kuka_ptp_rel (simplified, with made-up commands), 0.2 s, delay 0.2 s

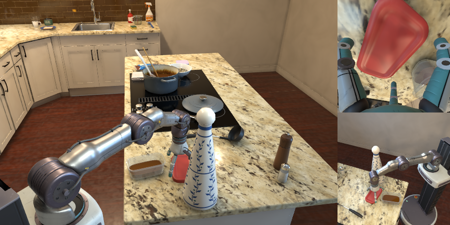R joints 5 78 35 66 -135, 575 -42 28, 0 0 -100, -64 77 0, 119, tips 0 -80 116, 70 40 116, -69 40 116. Torso joints 752. Camera -187 -567 805, 69 53 -49, 60 -80 0

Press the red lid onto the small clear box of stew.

PTP_REL {A1 -0.03, A2 0.73, A3 -0.94, A4 0.21, A5 0.03}
